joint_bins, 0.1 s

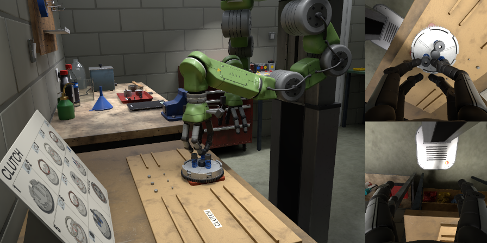R joints -48 -53 23 145 117 152 75, 149 -121 56, 0 0 -100, 0 100 0, 126, tips 18 -74 147, 18 74 147, -18 74 147, -18 -74 147. L joints -8 -35 88 58 58 -145 -83, 434 149 92, -1 0 -100, 86 52 -1, 18, tips 18 16 147, 18 -18 147, -18 -13 146, -18 13 146. Torso joints 732. Base. Camera 820 993 430, -36 -90 -26, -92 38 -4

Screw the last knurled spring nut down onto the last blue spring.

128 129 127 128 129 127 129 255 128 128 128 128 128 128 128 128 128 128 128 128 129 129 128 127 127 130 146 28 128 128 128 128 130 127 128 129 127 128 127 127 129 128 128 128
